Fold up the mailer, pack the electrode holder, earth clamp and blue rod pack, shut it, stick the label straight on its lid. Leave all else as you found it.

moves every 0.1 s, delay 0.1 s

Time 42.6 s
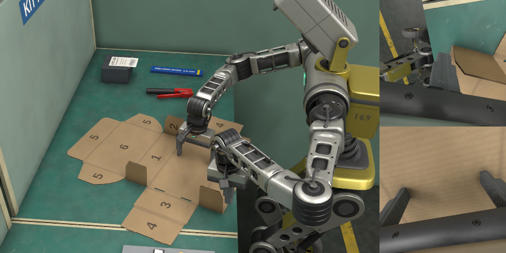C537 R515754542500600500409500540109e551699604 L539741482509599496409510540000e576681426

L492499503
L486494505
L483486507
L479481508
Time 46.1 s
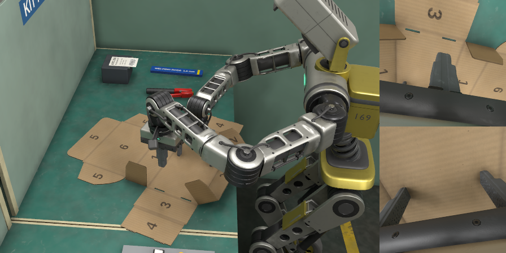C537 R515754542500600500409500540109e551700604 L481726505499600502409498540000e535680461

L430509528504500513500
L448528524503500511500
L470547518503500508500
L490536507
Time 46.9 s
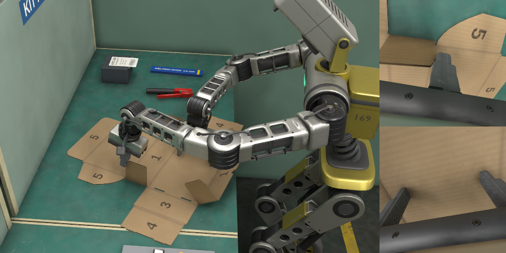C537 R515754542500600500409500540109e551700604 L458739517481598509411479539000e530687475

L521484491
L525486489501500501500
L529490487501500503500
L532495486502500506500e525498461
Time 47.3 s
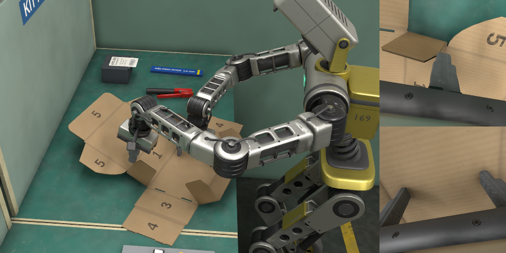C537 R515754541500600500408500540109e551700604 L466732514478597510411476539000e534684464

L532500486504500508500e530498459
L531506487504500509500
L529511488504500508500
L523514491503500506500
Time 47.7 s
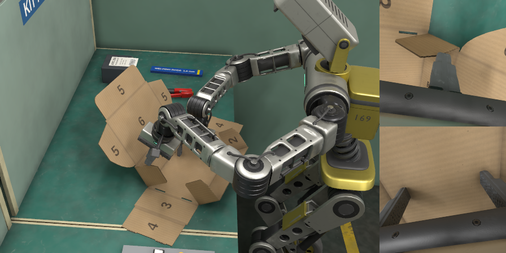C537 R515754541500600500408500540109e551700604 L479730508465593515416462538000e546684446

R501504501 L516515493502500504500
R506480506 L508515496
R513451513 L503514498
R524439517e495473526 L500512500500500499500
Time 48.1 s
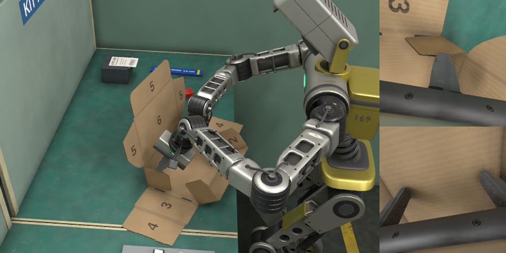C537 R516751542500600500408500540110e551699605 L487733505457589519419454536000e555685438

R536447518e496463530
R546473523e500471537 L498511500
R549498529501500499494e505492538
R523505525
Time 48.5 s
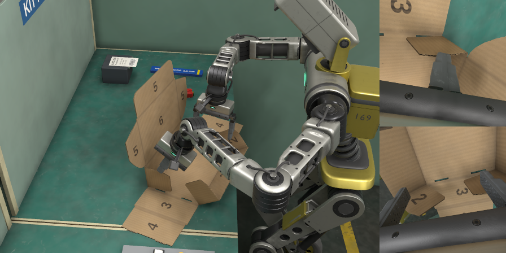C537 R531730550499600500409499540110e550686619 L487733505457588519419453536000e555685438

R490501517500500499484
R475500512
R474503510501500499488
R477506509
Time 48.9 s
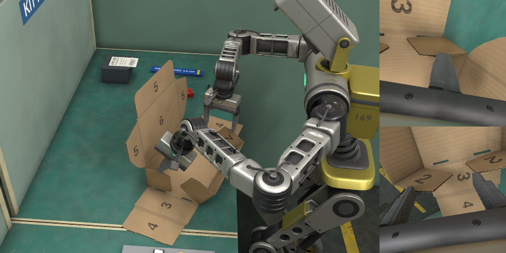C537 R533731558500600500409500541088e552686627 L487733505457588519419453536000e555685438

R481508507500500500494
R486511506
R490513504500500501490
R494514502
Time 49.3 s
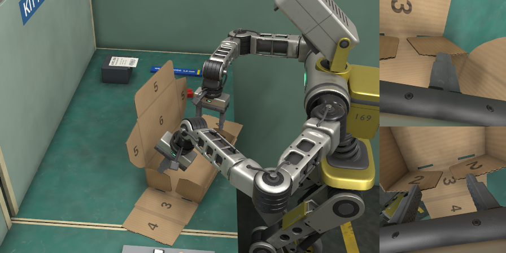C537 R525733562500600500409500541070e552687628 L487733505457589519419453536000e555685438

R496513501
R496513501
hold
hold
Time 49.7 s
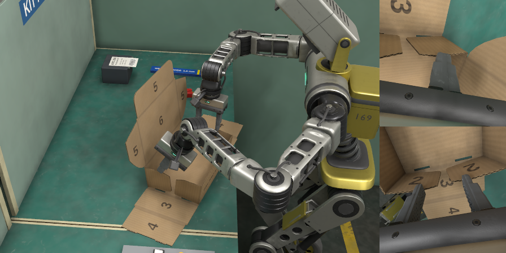C537 R525734562499600499408500540058e552687628 L487733505457588519419453536000e555685438

R497513501 L498501499
R497514501 L498492494500497497500
R497515501 L499489470503482493500
L500491447505466489500
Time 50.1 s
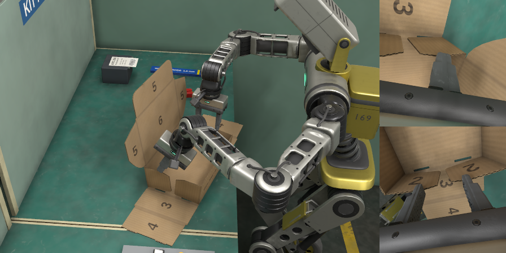C537 R524734562498600500408499540058e552687628 L487730499459590515414457526000e557684437

L497501445506458486500
L493510454507457484500
L491515459507457484500
L490516460507458484500
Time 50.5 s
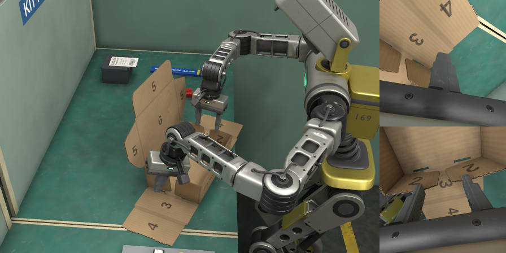C537 R524734562498600500409498540059e552687628 L485731479473596504408475471000e559683435

L489516460507458484500
L489518461507458485500
L490524465506462487500
L492530470504469489500e485506513
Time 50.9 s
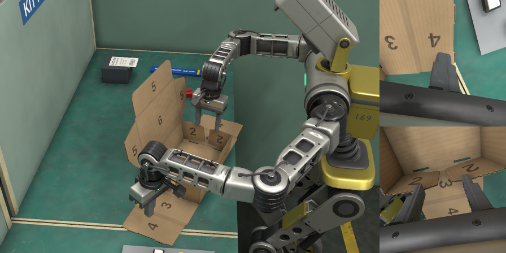C537 R524734562498600500409498540059e552687628 L481738462495600504441500419000e553685440

L494535482502482493500
L496535494
L498527499
L499515500
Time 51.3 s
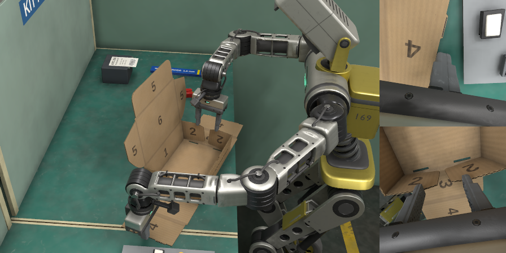C537 R524734562498600500409498540059e552687628 L479753456502600506461507408000e549690445

L500507504500500500500
L501503508
L501503507
L501502507
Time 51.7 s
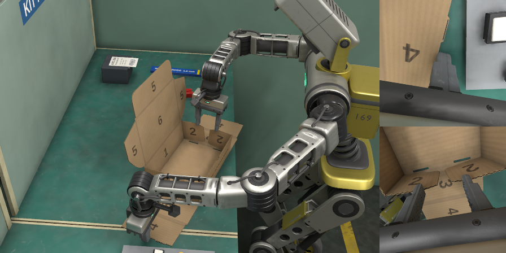C537 R524734562498600500409498540058e552687628 L480754457502600505462506408000e549690444

R499516502 L501499506502501499500
L501494507504501498500
L500488509508501496500
L501483512512501495500
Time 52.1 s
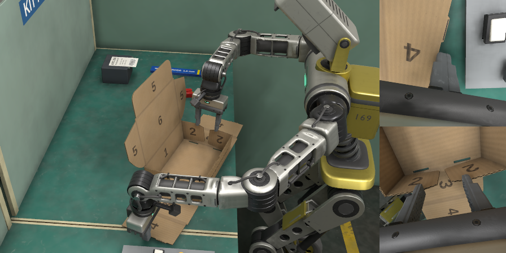C537 R524734562498600500408498540058e552687628 L480752457503600508462508408000e550690444

L503480517513501495500
L505480523513501495500
L509485532510501496500
L511492537
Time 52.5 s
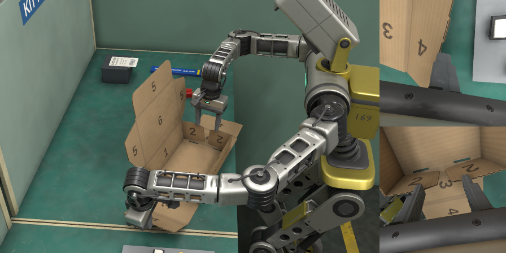C537 R524734562497600500408498540058e552687628 L482743461508597523464525410000e549688445

L508502530
L501501509
hold
L499502501501500499500
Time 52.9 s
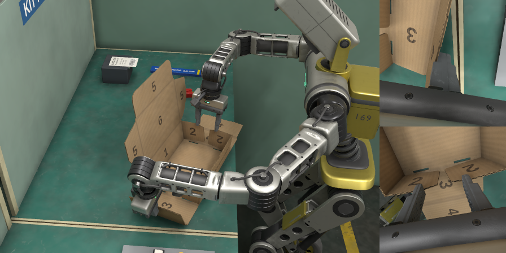C537 R524734562497600500408498540058e552687628 L485741469510596526463528411000e550688443

hold
hold
L503489513498501500500e503493497
L508478525496500501500e503489495
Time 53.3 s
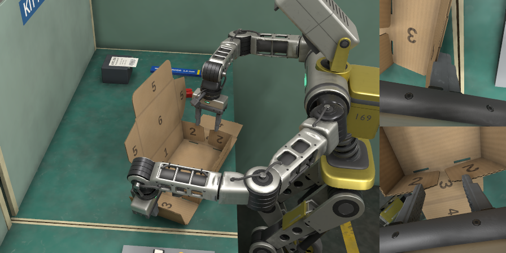C537 R524734562498600500408498540058e552687628 L485741470511596526463529412000e550688443

L510474530495500502500
L510476532495500502500
L511479535496500504500
L512484538497500506500
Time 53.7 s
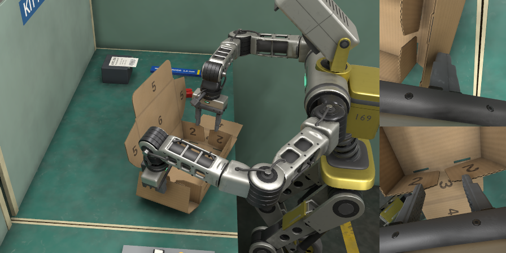C537 R524734562497600500408498540058e552687628 L491730483507598519462520410000e551684442

L513490540499500506500
L513495540500500506500
L512501539502500505500
L510506534502500505540e498501502
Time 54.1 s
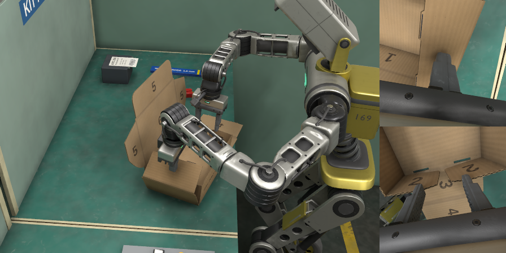C537 R524734562497600500408498540058e552687628 L498725500497598517460515409000e551683442

L504509517501500505540e502499498
L498511501501500505540
L495512491499499506538
L494513489497499507532
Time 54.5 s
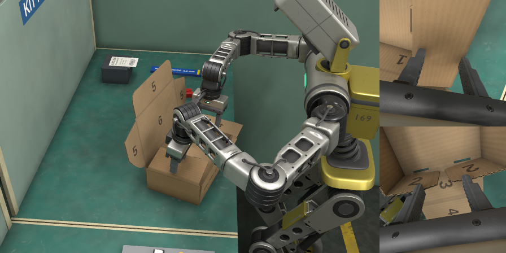C537 R524734562497600500408498540058e552687628 L500728505488598519459513410067e552684441

L496511494497499507500
L498511499499499506500
L500517502500499505500
L500524503499499505491
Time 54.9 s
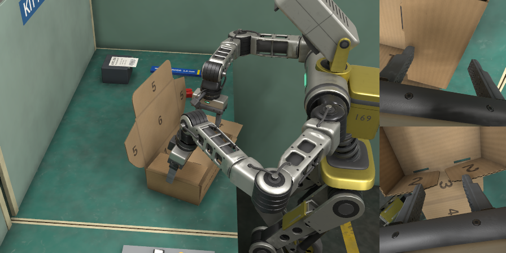C537 R524734562497600500408498540058e552687628 L499734504477596517460506408085e556685438

L499527502498500506500
L498526500498499506485
L498523498498499504500
L497519495498499502478
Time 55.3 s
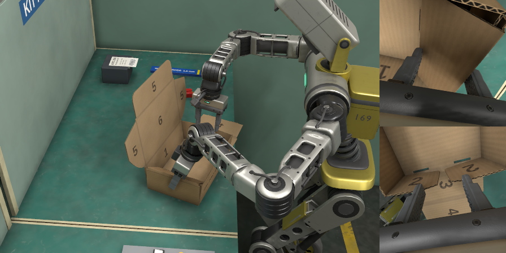C537 R524734562497600500408498540058e552687628 L499743504469594515461501408061e557688437

L495513492
L495512491499500499490
L495512489498500499490
L494511488498499499490
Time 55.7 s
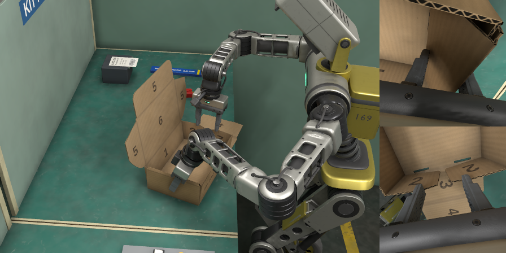C537 R524734562498600499408498540058e552687628 L499746502467593515461501408040e559689436

L494510488498499499490
L495509489497499499490
L495509490497499499490
L495511490497499499490
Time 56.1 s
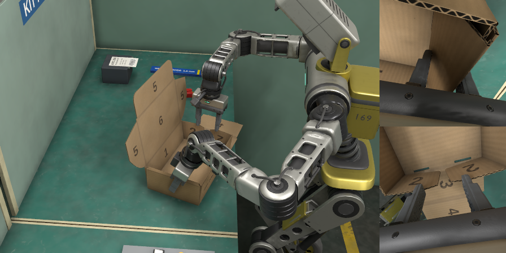C537 R524734562498600499408499540058e552687628 L498746501468593515461501408031e559689436

L496518492498499499490
L497525493498499499490
L497530494498499499490
L498530495497499498490
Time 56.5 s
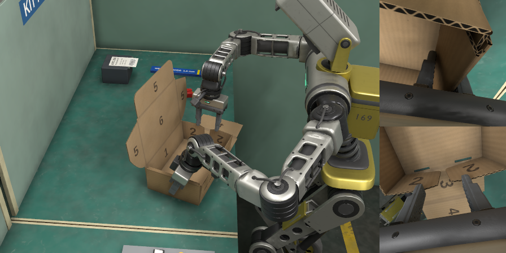C537 R524734562498600499408499540057e552687628 L497749500467593515461501408019e559689436

L499527497498500498491
L500528497
hold
L500525498
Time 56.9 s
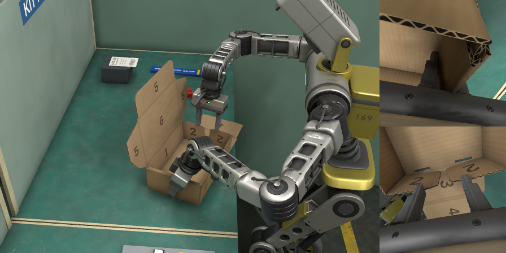C537 R524734562499600499408499540057e552688628 L497750500466593514461500408014e559690436

L500515499
L500505500499500498490
L500503500
L500503502500500500497
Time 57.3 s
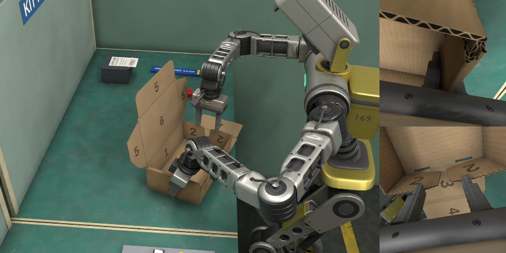C537 R524734562500600499408500540057e552688628 L497751499468594513461500408009e559690436

hold
hold
hold
hold
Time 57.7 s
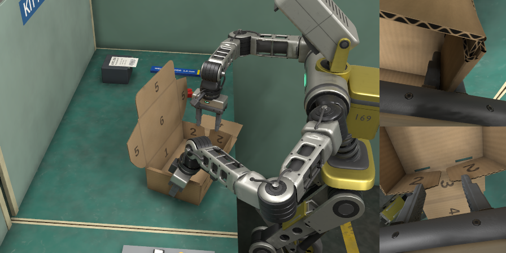C537 R524734562500600499408500540056e552688628 L497751499468594513461500408009e559690436

L500509502
L500515502
L500521502
L501525502
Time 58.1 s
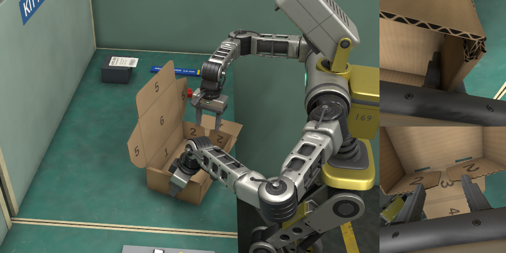C537 R524734562499600499408500540056e552687628 L497751499468594513461500408009e559690436

L501526502
hold
L501526502
L501524502
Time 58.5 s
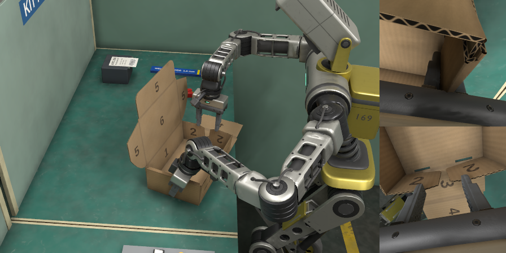C537 R524734562499600499408500540056e552688628 L497751499467594513461500408009e559690436

L501515502
L501505502e499498501
L501502502e499495500
Le499499501
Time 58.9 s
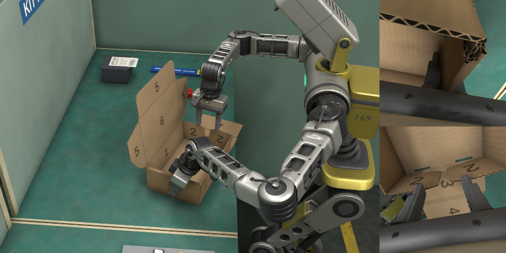C537 R524734562500600499408500540056e552687628 L497751499468594513461500408009e559690436

hold
hold
L500508502
L500515502
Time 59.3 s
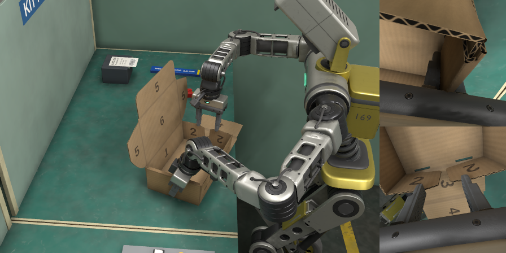C537 R524734562500600499408500540056e552687628 L497751499468594513461500408009e559690436

L500521502
L501526502
L501527502
L501528501
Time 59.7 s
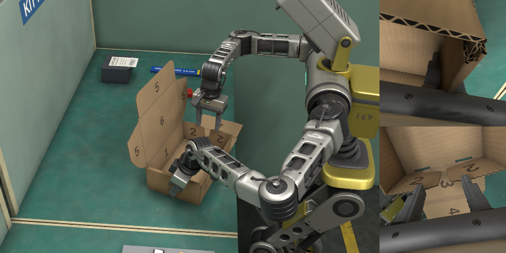C537 R524734562499600499408500540056e552687628 L497751499467594513461500408009e559690436

hold
L501526502
L501515502
L501504502
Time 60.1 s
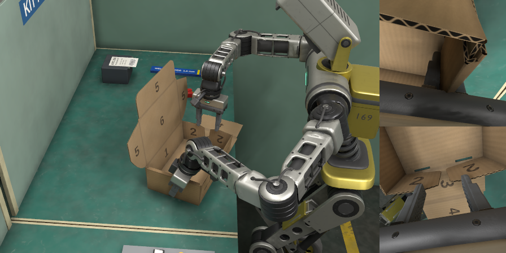C537 R524734562499600499408500540056e552687628 L497751499467594513461500408009e559690436

L501502502
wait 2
L500501501
hold
L499501500
L499502500
L499507500
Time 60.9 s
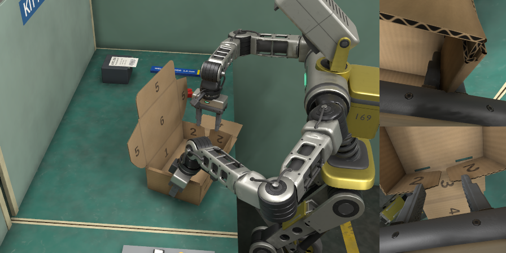C537 R524734562500600499408500540056e552687628 L497751499468594513461500408009e559690436

L500513500
L500518500
L500523500
L500525500
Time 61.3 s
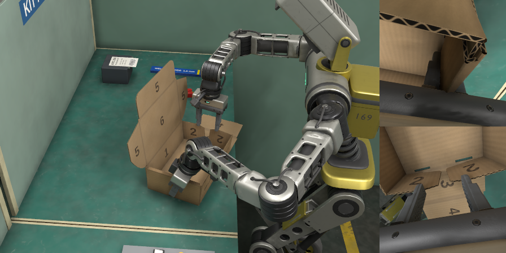C537 R524734562499600499408500540056e552687628 L497751499468594513461500408009e559690436

L500527500
hold
hold
hold
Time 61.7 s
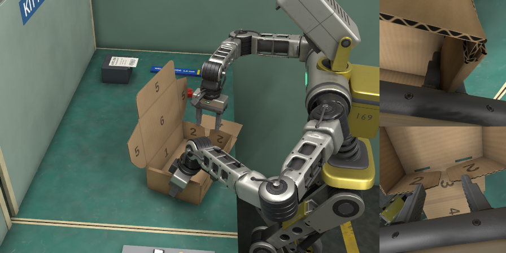C537 R525734562499600499408500540056e552687628 L497751499468594513461500408009e559690436

L499514500500500499497
L499502500
L499499500
hold
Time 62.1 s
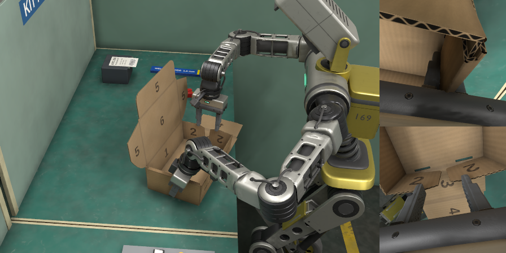C537 R524734562500600499408500540057e552687628 L497751499468594513461500408009e559690436

L499499500
L499500500500500500500
hold
L499500500
hold
L499501500
L499506500
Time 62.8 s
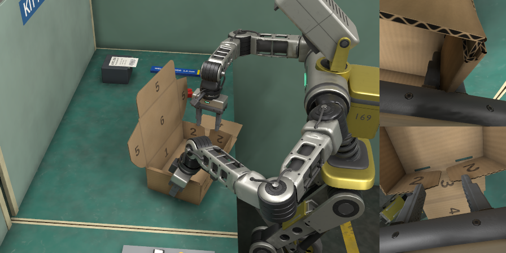C537 R524734562500600499408500540057e552687628 L497751499468594513461499408009e559690436

L499511500
L499516500
L499521500e499503501
L499524499e499503501
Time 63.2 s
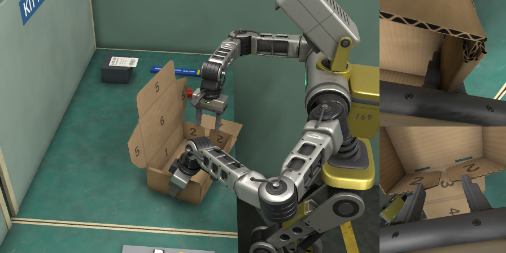C537 R524734562499600499408500540057e552687628 L497751499468594513461500408009e559690436

L499526499
hold
L499527500
hold
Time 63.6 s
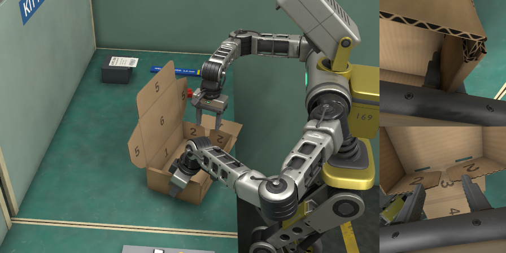C537 R525734562499600499408500540057e552687628 L497751499468594513461500408009e559690436

hold
hold
L497504499500500499500
hold
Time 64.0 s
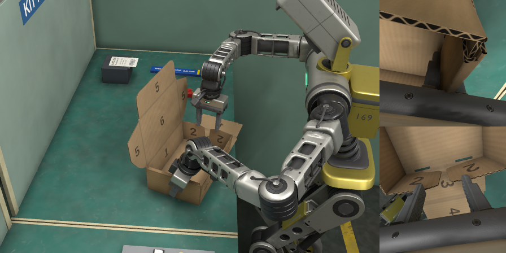C537 R525734562499600499408500540057e552687628 L497751499468594513461500408009e559690436

L496504500
hold
L498502500500500500500
hold
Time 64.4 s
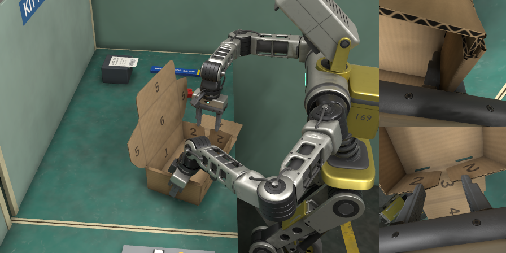C537 R524734562500600499408500540057e552687628 L497751499469594513461500408009e559690436

hold
hold
L498502500500500500504
hold
hold
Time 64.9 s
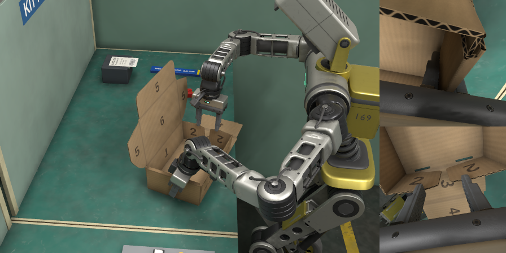C537 R524734562500600499408500540057e552687628 L497751499469594513461500408013e559689436

hold
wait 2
L498515500500499501497
L498525500501499502500
L499526500
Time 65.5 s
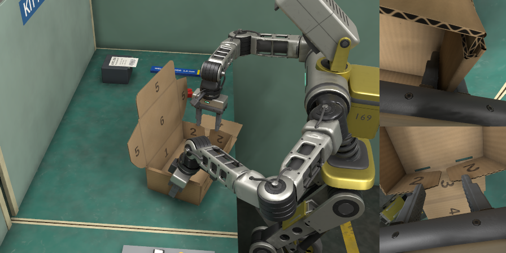C537 R525734562500600499408500540057e552687628 L497751499468594513461500408010e559690436

L500525499500499501500
L500528499
L500531500
L500536500
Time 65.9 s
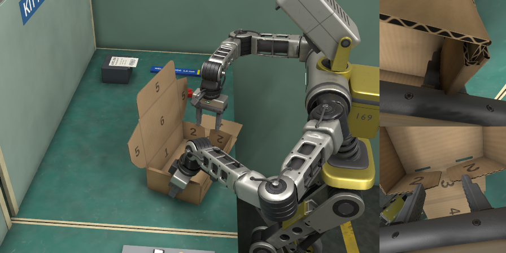C537 R525734562500600499408500540057e552687628 L497752499468594513462500408010e559690436

L500541500
R496503499500500499500 L496504499500500499497
hold
L493504501502499505495
